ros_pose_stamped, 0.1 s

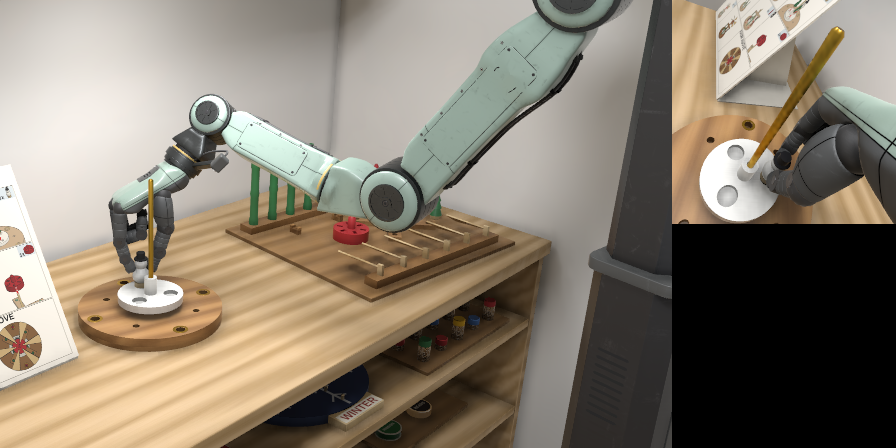R 620 318 85, -14 10 -99, 44 90 3, 5, tips 20 40 149, 21 73 150, 8 54 78, -14 51 69. Base. Camera -594 1101 726, 66 -66 -36, -69 -72 7
pose: {position: {x: 0.6200, y: 0.3184, z: 0.0853}, orientation: {x: -0.222, y: -0.971, z: -0.032, w: 0.079}}
gripper: {position: 0.0046}
thumb: {thumb_x: 0.0201, thumb_y: 0.0396, thumb_z: 0.1488}
index: {index_x: 0.0214, index_y: 0.0728, index_z: 0.1505}
middle: {middle_x: 0.0084, middle_y: 0.0538, middle_z: 0.0777}
ring: {ring_x: -0.0135, ring_y: 0.0509, ring_z: 0.0695}
base: {forward: 0.0000, left: 0.0000, turn_left: 0.000}

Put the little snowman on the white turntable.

pose: {position: {x: 0.6201, y: 0.3185, z: 0.0805}, orientation: {x: -0.222, y: -0.971, z: -0.032, w: 0.079}}
gripper: {position: 0.0000}
thumb: {thumb_x: 0.0210, thumb_y: 0.0459, thumb_z: 0.1470}
index: {index_x: 0.0213, index_y: 0.0675, index_z: 0.1489}
middle: {middle_x: 0.0084, middle_y: 0.0538, middle_z: 0.0774}
ring: {ring_x: -0.0136, ring_y: 0.0509, ring_z: 0.0691}
base: {forward: -0.0001, left: 0.0000, turn_left: 0.000}
